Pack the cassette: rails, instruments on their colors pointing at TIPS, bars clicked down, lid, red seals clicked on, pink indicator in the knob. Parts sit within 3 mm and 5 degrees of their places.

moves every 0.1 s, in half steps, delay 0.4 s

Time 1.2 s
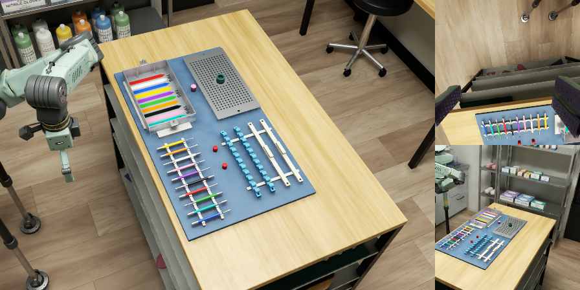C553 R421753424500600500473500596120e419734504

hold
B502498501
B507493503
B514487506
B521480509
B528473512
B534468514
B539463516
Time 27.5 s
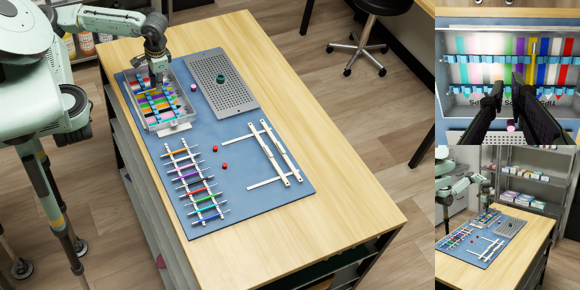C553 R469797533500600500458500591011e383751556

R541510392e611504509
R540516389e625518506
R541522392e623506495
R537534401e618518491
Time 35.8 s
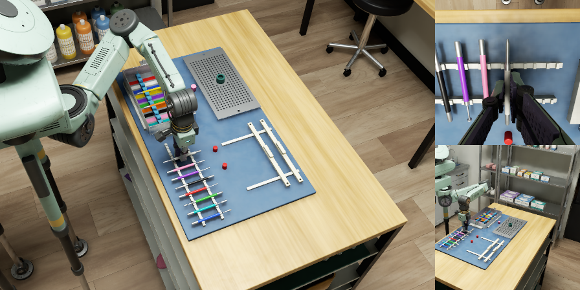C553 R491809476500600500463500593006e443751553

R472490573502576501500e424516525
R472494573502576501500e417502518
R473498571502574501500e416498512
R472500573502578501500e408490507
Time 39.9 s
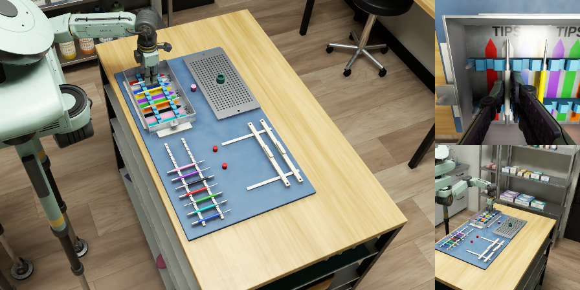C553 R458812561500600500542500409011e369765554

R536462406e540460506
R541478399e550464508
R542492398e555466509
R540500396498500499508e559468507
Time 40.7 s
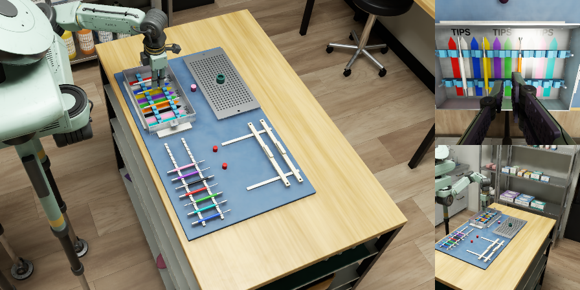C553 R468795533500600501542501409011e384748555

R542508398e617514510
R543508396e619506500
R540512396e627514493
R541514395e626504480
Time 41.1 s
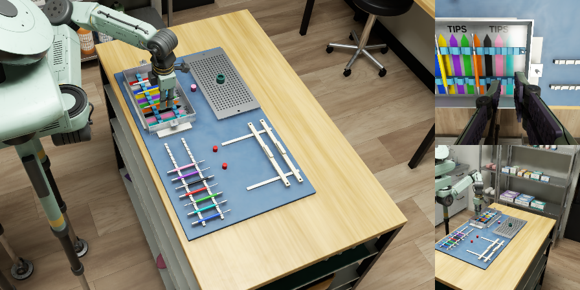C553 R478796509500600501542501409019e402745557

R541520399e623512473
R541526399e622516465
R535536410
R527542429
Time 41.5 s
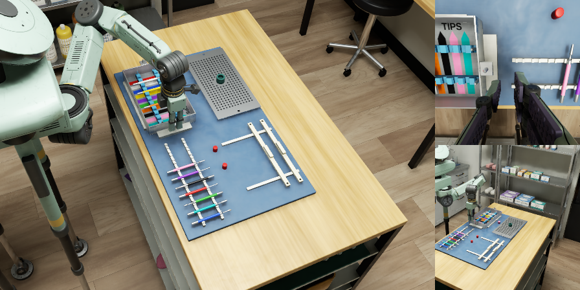C553 R485798491500600501542501409019e428746556

R518538456
R509532480
R503518495
hold
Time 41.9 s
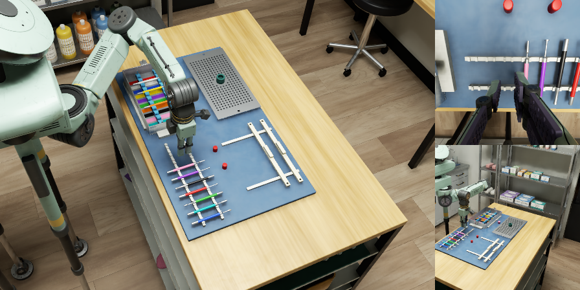C553 R493804471499600501542501409019e450748548

hold
hold
hold
R500510500
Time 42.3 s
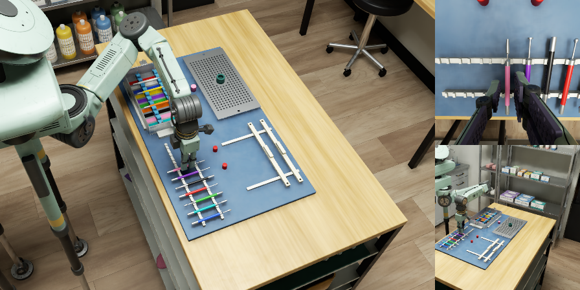C553 R494809467500600500542500409019e453750547

R500520500
R500524500e503506499
R502522501500500500480e501502498
R502516501
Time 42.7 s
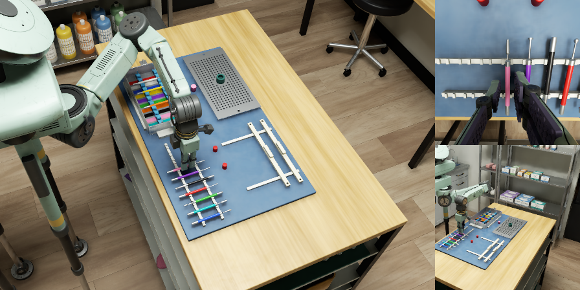C553 R494810467500600500542500409019e453750547

R500508500
hold
R500502500
hold
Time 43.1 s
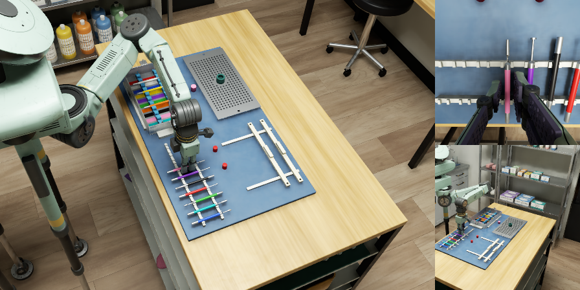C553 R495814467500600500542500409012e453751547

hold
R500488500
R499472502
R496444512
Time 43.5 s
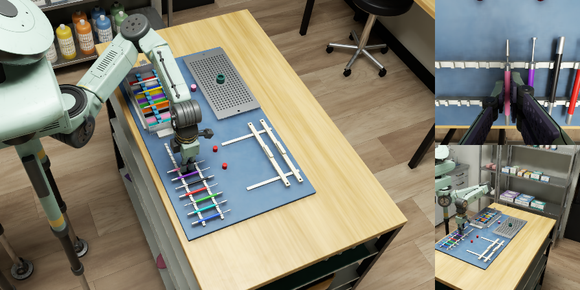C553 R495814467500600500542500409006e453751547

R492422526e465472508
R482422551e442478521
R474438577e422494536
R466464598e408520546
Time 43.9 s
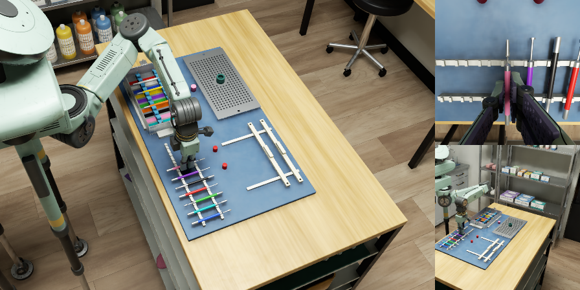C553 R494809468500600500542500409006e452750548

R464486609e399534547
R461504612e398546542
R461510609e389528530
R461518609e381512517
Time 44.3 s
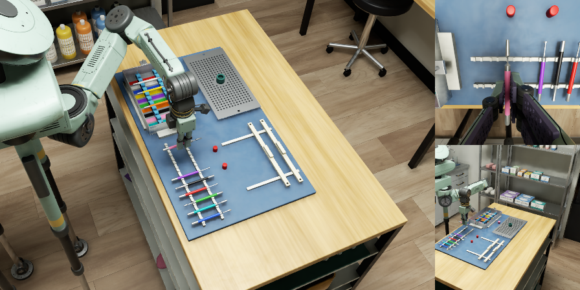C553 R490796482501600500542499409006e437749554

R463526606e387512509
R466542598e395510500
R471554587e411518499
R479558558e441526501
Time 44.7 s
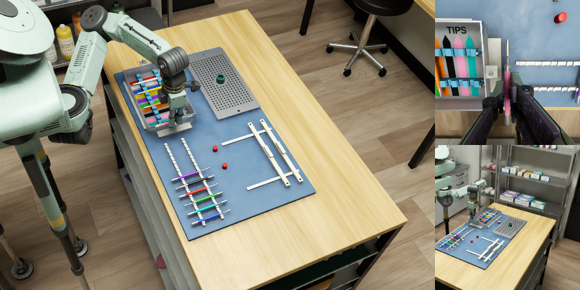C553 R482797504500600499542499409006e414755561

R491552528e473528503
R497542508
R499528502
R500514500
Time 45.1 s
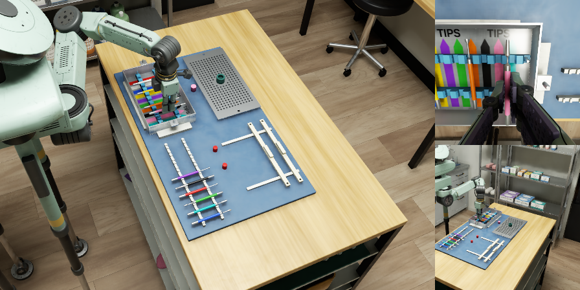C553 R476807522500600499542499409006e396760561

hold
hold
R500500500500502500510
R500500500500502500505
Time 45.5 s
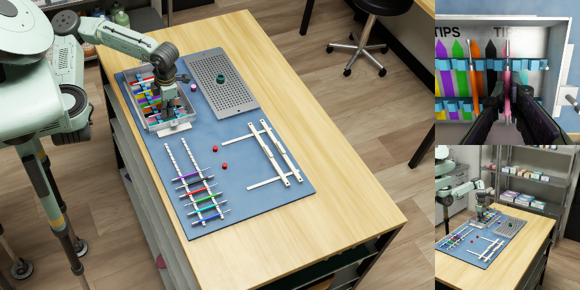C553 R475814523500600500542500409006e394763562

R500500500500500500500
hold
hold
hold
R500486500
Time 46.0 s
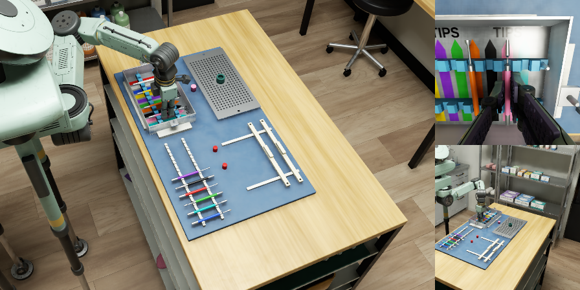C553 R475814523500600500541500409011e395763562

R501470498
R505446489e511468495
R510428475e523452492
R518428449e546446490
R527442422e568446489
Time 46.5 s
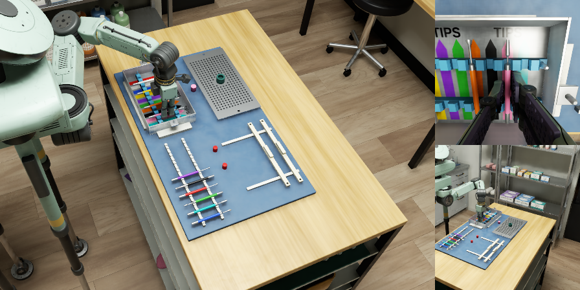C553 R475810522500600500541500409011e395762562

R536468406e585448486
R539486398500500500508e593452482
R538500392
R537504394e614492479
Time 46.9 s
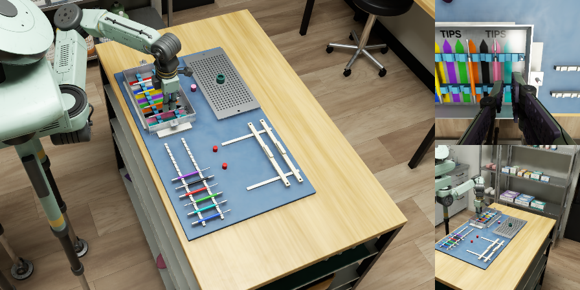C553 R479797513500600500541500409011e403752560

R540508394e621506477
R540512396e625520470
R538520395e621514459
R536528399
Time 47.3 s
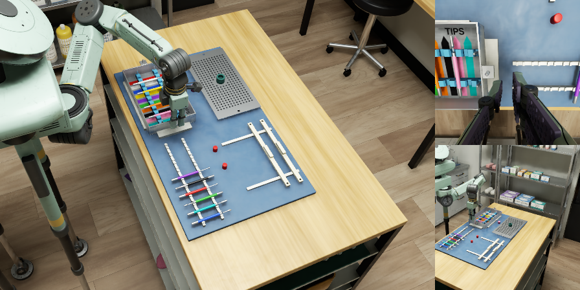C553 R487796491500600501541501409020e425744556

R533538413e597522455
R527548429e582536462
R516548455
R506536480
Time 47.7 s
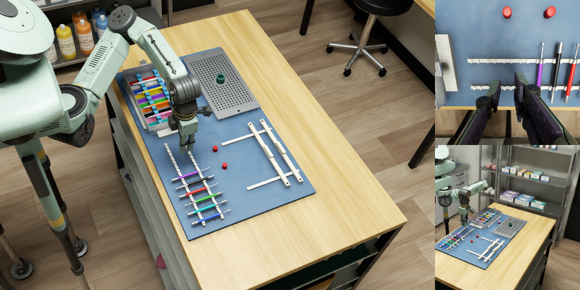C553 R495800468500600501541501409019e449746547

R502516497
R500506500
hold
hold
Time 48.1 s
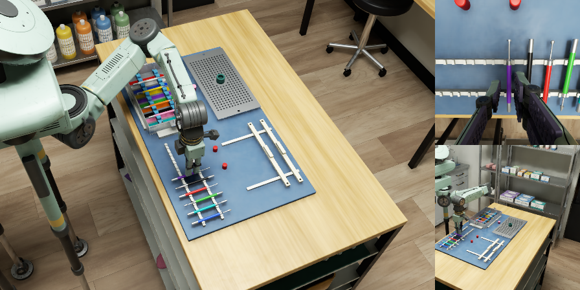C553 R498808460500600501541501409019e461752542

R500510500
R500520500
R500524500
R500522500500500500480
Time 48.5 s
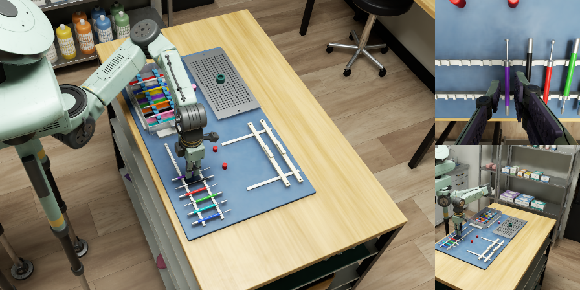C553 R498809460500600500541500409019e461752542

R500516500
R500510500
hold
hold
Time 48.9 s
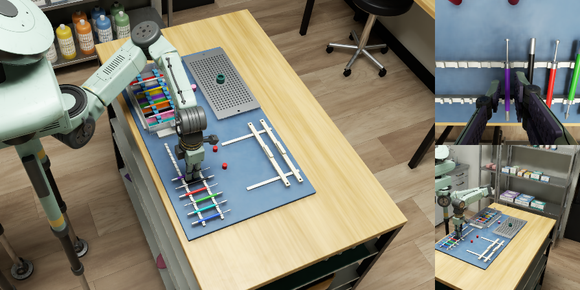C553 R498813460500600500541500409019e462754542

R502488501
R498472506
R490450525e470478516
R480440550e445478530
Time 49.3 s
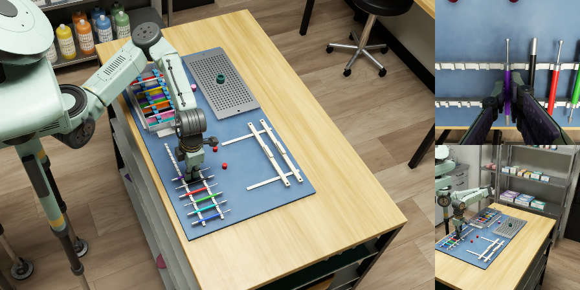C553 R498814460500600500541500409007e462755542

R470446579e421492547
R462462598e404510558
R459478605e398520556
R458488607e394528551
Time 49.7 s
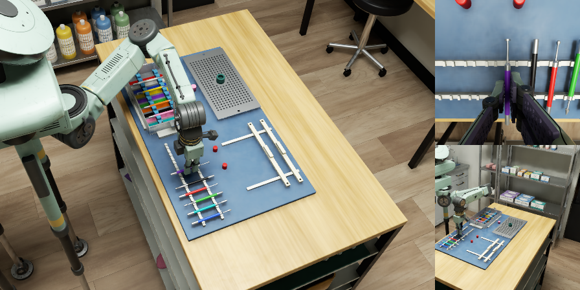C553 R497806465501600500541500409006e457752545

R454494612e378516542
R455498610e372504531
R455500610e370492515
R458500610e372492506
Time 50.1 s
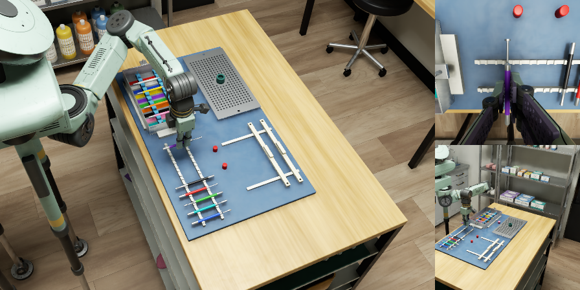C553 R489800485501600500541500409006e435755557

R457502611e381504500
R456504613e386498489
R458508607e400506487
R457514609e404502480
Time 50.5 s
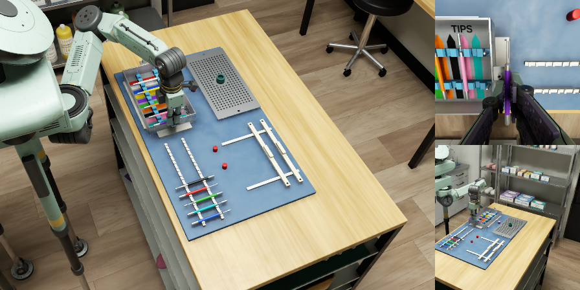C553 R480800508500600500541500409006e409756561

R460524604e417504479
R462536593e432512482
R476546563e457526492
R490550529e483530500
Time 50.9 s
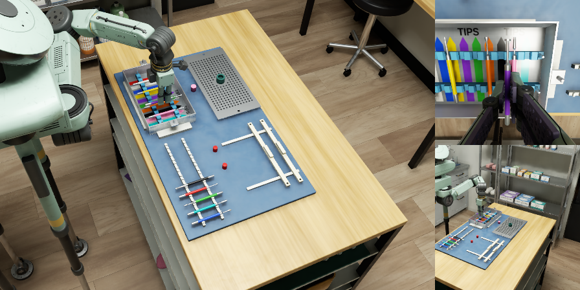C553 R471801530500600500541500409006e387757559

R499542509e496520502
R499528502
R500514500
hold
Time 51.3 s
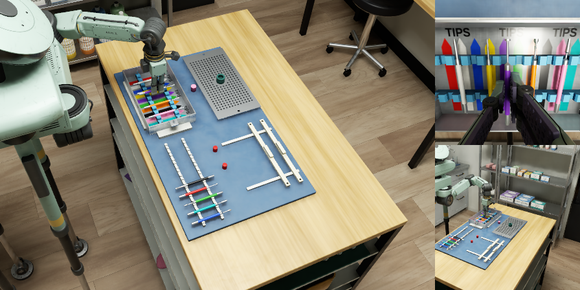C553 R465810544500600500541500409006e377761557

hold
hold
R501500498500500500510
R500500500500500500505
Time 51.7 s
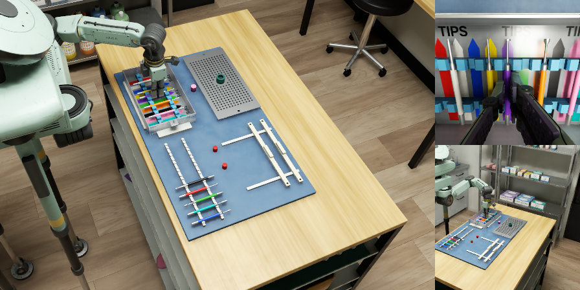C553 R465814545500600501541500409006e376763557

hold
R500500500
hold
hold
R500488500
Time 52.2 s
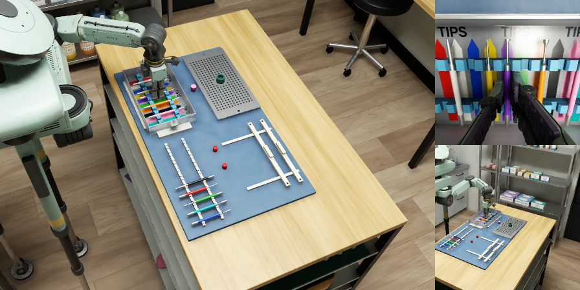C553 R465814545500600501541500409011e376763557

R501474498
R504450491
R508432478e515458496
R519430452e531448497
R530442426e549446500
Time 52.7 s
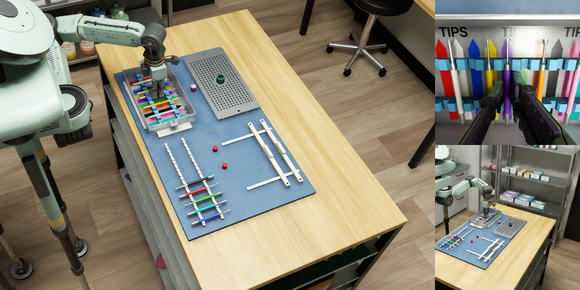C553 R465810544500600500541500409011e377762557

R538462407e564454503
R541478402e571458503
R541492399e575460501
R543498396497500501508e585466500
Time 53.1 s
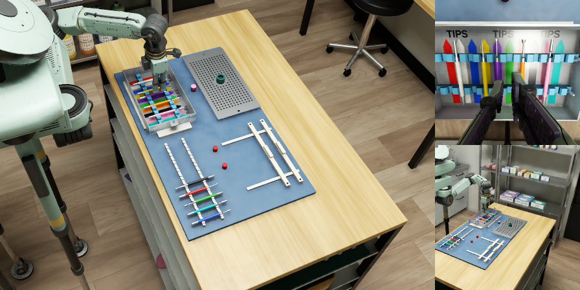C553 R469798535500600501541501409011e382753557

R542502398e600492506
R542504398e610504506
R541504399e618514501
R540504396e618500487
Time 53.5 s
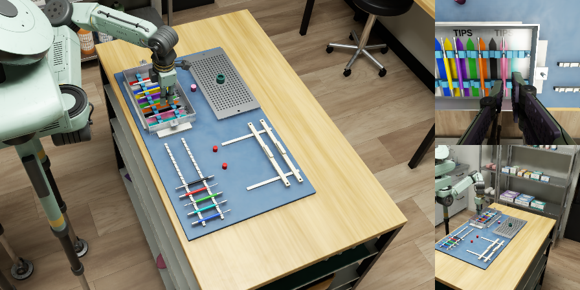C553 R477795515500600501541501409012e398744557

R542506398e620502478
R541508399501498498500e618502470
R542512398e619504461
R542516400e616514456
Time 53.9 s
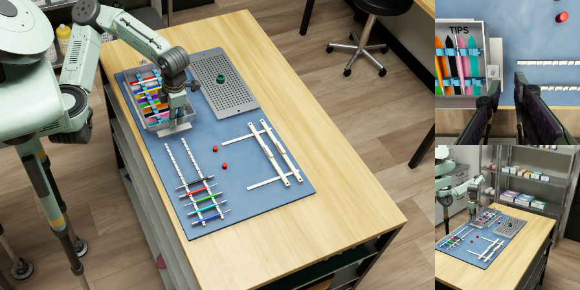C553 R486796494499600500541501409019e422745556

R541520399e611516448
R541526402e599508442
R536534413e580502444
R529540430e570524456
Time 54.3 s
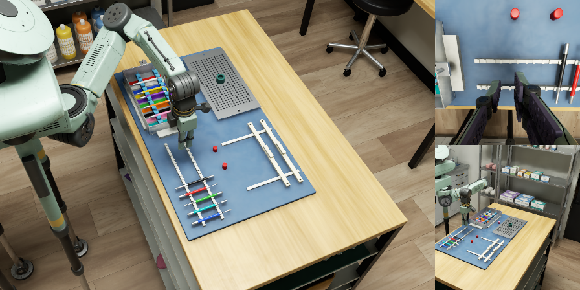C553 R495799470500600501542501409019e447745549

R518540456e549538475
R509534480e528540495
R503518495
hold
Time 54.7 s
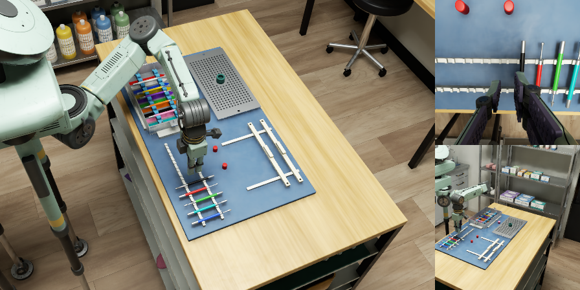C553 R502806454499600501542501409019e465748537

hold
hold
R499510502
R499518502498502499500
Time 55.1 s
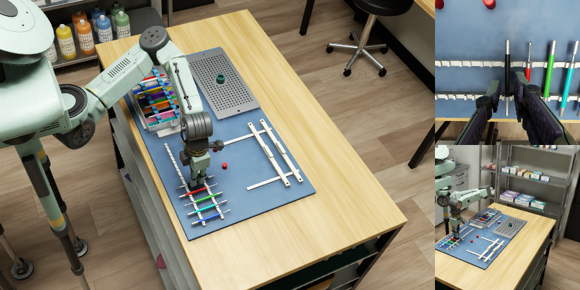C553 R502809452500600501542501409019e469753535

R500524500
R500522500500500500480
R500516500
R500510500
hold
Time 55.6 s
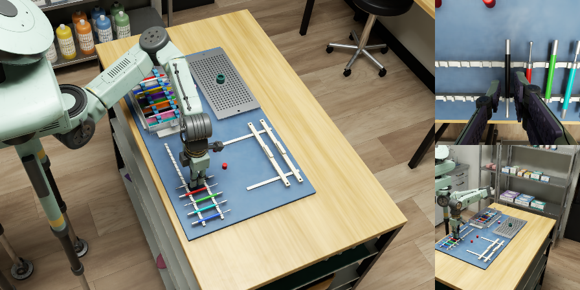C553 R502812452500600500541500409019e469755536

R500502500
hold
hold
hold
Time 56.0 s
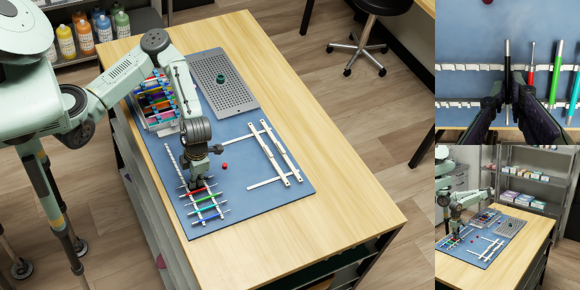C553 R502814452500600500542500409007e470756536

hold
R500488500
R501472503499498502500
R494444515500484500500e478468507
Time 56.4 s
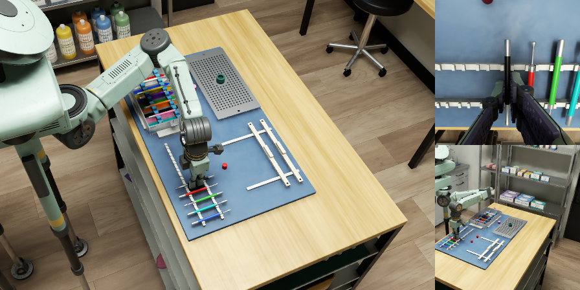C553 R502814452500600500542500409006e469756536

R488430531500464500500e460454516
R483434546500444500500e445454527
R479454556499432502500e436462533
R477474562502428501500e441488540
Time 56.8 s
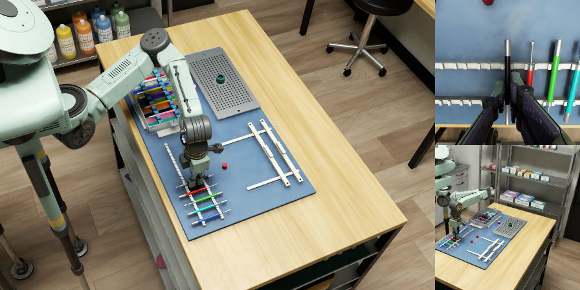C553 R502809453500600500545500411006e468754537

R474484565502424501500e442506542
R476494563500426500500
R476498563500424500500
R474498562501426503500e425480528
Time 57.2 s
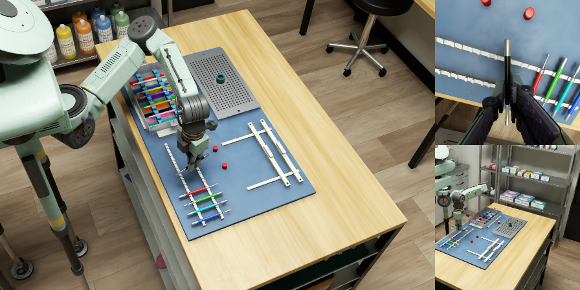C553 R498799463500600500575500434006e455746544

R476500563501424503500e429496529
R477500565500424500500e435514531
R476502563500424500500
R476500563502424501500
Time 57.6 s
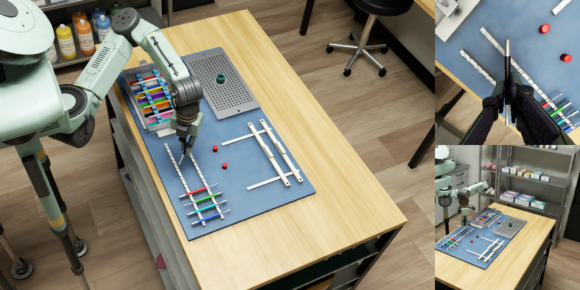C553 R493797477500600500599500488006e441746551

R474500562502424501500e419480508
R476500563502424501500e421484506
R476500563500424500500e432514514
R477498562500426500500e439516511
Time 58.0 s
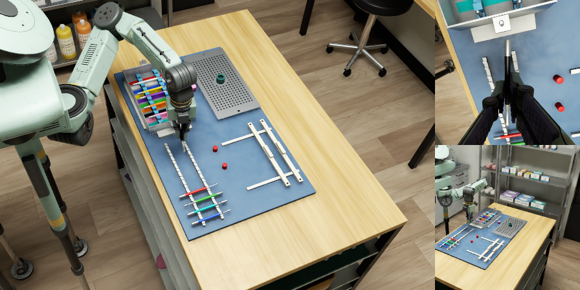C553 R488798489500600499594500535006e427747556

R477500562502426501500e432500504
R476502563502426501500e428482492
R476504563502426501500e428482489
R476508563500426500500e439506497
